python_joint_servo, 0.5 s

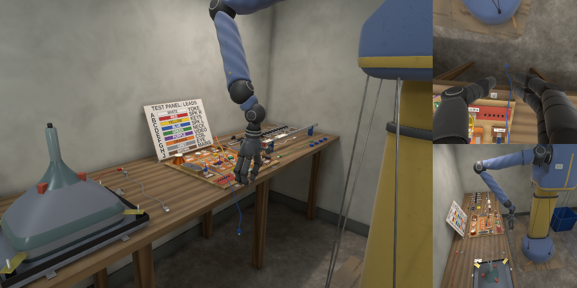R joints 50 83 -118 125 -28 -40 101, 244 -502 786, 2 -5 -100, 98 19 1, 35, tips 0 -30 176, 15 28 178, -15 28 178. Torso joints 923. Base. Camera 960 194 1232, -59 -75 -29, -78 62 0
arm.servo_j([0.877, 1.441, -2.059, 2.180, -0.496, -0.702, 1.758])
arm.gripper.move(0.035)
arm.move_thumb(0.000, -0.030, 0.176)
arm.move_index(0.015, 0.028, 0.178)
arm.move_middle(-0.015, 0.028, 0.178)
torso.move(0.923)
base.move(0.000, 0.000, 0.000)

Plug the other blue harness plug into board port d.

arm.servo_j([0.760, 1.180, -2.141, 2.021, -0.329, -1.038, 1.845])
arm.move_index(0.015, 0.029, 0.178)
torso.move(0.922)
